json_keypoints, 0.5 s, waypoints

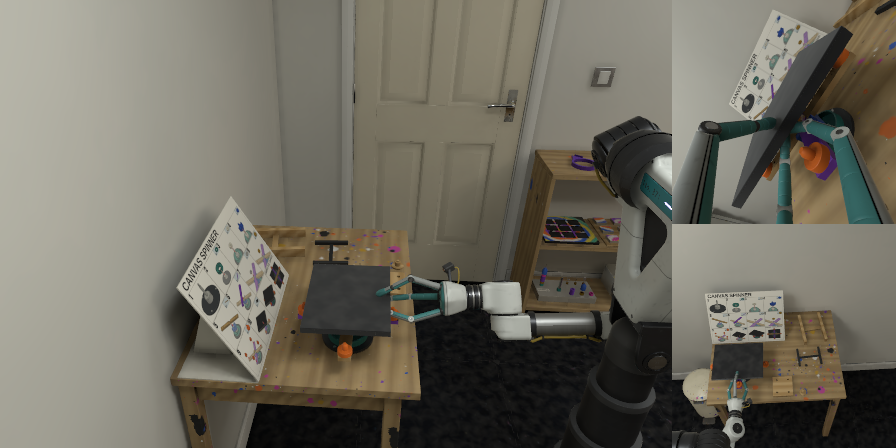R 491 -212 120, 99 -1 -10, -11 0 -99, 6, tips 0 -18 198, 3 4 198, -4 4 198. Base. Camera 525 773 900, 7 -86 -50, -100 -7 0
{"arm": {"points": [372.0, -211.0, 132.3, 492.7, -212.4, 132.6, 489.9, -212.4, 106.9], "thumb": [0.0, -17.9, 198.3], "index": [3.5, 3.6, 198.2], "middle": [-3.5, 3.6, 197.9]}, "base": [0.0, 0.0, 0.000]}

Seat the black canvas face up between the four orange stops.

{"arm": {"points": [376.0, -210.9, 125.6, 500.0, -213.4, 134.8, 487.5, -213.2, 70.7], "thumb": [0.0, 13.0, 186.0], "index": [-32.4, -18.5, 175.4], "middle": [32.0, -18.3, 176.0]}, "base": [-0.1, 0.3, 0.000]}
